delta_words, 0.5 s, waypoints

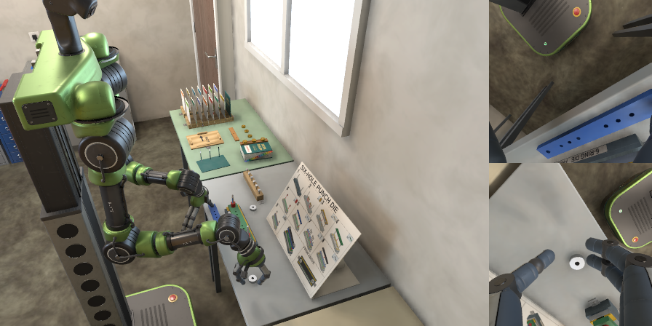R -1 1043 803, 0 100 0, -97 0 23, 38, tips 0 -28 145, 12 27 146, -12 27 146. L -217 1095 1153, -7 99 -12, 45 14 88, 126, tips 0 102 127, 12 -102 129, -12 -100 130. Base. Camera 1935, -1 57 82, 100 2 0

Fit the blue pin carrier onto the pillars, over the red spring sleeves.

R open 1t500500500i500500500m500500500 L left 1 down 11t500500500i500500500m500498498 B500500500
